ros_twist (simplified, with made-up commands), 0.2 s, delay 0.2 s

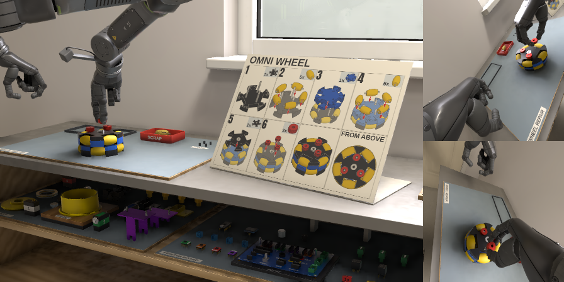R 433 -103 105, 0 0 -100, 66 75 0, 13, tips 14 33 124, 24 61 125, 5 61 124, -10 43 56, -22 42 51. L 423 153 135, -1 0 -100, -87 49 1, 14, tips 17 -27 106, 17 -67 108, 6 -44 74, -10 -40 66, -21 -39 60. Base. Camera -662 -1024 361, 86 47 -22, 48 -88 -1

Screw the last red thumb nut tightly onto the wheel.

right_twist: {linear: {x: -0.001, y: 0.004, z: -0.038}, angular: {x: 0.00, y: 0.00, z: 0.00}}
right_gripper: {position: 0.000}
right_thumb: {thumb_x: 0.000, thumb_y: 0.000, thumb_z: 0.000}
right_index: {index_x: 0.000, index_y: 0.000, index_z: 0.000}
right_middle: {middle_x: 0.000, middle_y: 0.000, middle_z: 0.000}
right_ring: {ring_x: 0.000, ring_y: 0.000, ring_z: 0.000}
right_little: {little_x: 0.000, little_y: 0.000, little_z: 0.000}
left_twist: {linear: {x: 0.000, y: 0.000, z: 0.000}, angular: {x: 0.00, y: 0.00, z: 0.00}}
left_gripper: {position: 0.013}
left_thumb: {thumb_x: 0.000, thumb_y: 0.000, thumb_z: 0.000}
left_index: {index_x: 0.000, index_y: 0.000, index_z: 0.000}
left_middle: {middle_x: 0.000, middle_y: 0.000, middle_z: 0.000}
left_ring: {ring_x: 0.000, ring_y: 0.000, ring_z: 0.000}
left_little: {little_x: 0.000, little_y: 0.000, little_z: 0.000}
cmd_vel: {linear: {x: 0.000, y: 0.000}, angular: {z: 0.00}}
